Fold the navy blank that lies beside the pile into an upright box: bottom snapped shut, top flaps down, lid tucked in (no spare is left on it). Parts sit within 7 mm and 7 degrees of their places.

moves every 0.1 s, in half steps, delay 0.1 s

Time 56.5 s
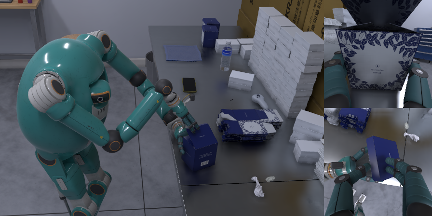C533 R544740579559580498530476408034t500474646i512525647m488525647e461739547 L553767577548500412412500452126t500574646i512427647m488428647e479741683

R500508494485510492500
R502508493490506495500
R503506492495504497500
hold
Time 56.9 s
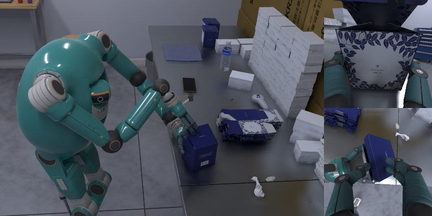C533 R545741578563577488524467409034t500474646i512525647m488525647e461740546 L553767577548500412412500452126t500574646i512427647m488428647e479741683

hold
hold
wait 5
R500506503495506497500
R497510505486510493500
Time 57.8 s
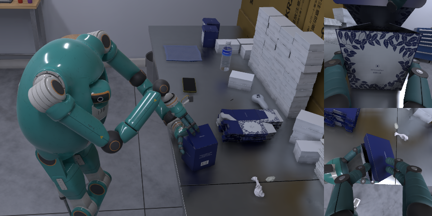C533 R545742578563576486522465409034t500474646i512525647m488525647e460740547 L553767577548500412412500452126t500574646i512427647m488428647e479741683

R495514507482512492500
R494514505482512492500
R494514505484514490500
R497512505484512490500
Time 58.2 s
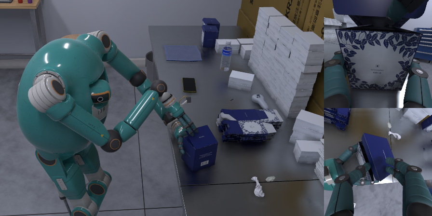C533 R544744579566569470510453413034t500474646i512525647m488525647e459741549 L553767577548500412412500452126t500574646i512427647m488428647e479741683

R500508503496502498500
R503502497510492505500
R503502495515490508500
R503502495518488508500
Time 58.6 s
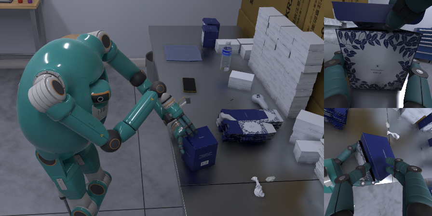C533 R544745578565571474513455412034t500474646i512525647m488525647e459741548 L553767577548500412412500452126t500574646i512427647m488428647e479741683

R504504496519486510500
R504504496519486510500
R503504497516488510500
R501502499512492505500m500499500
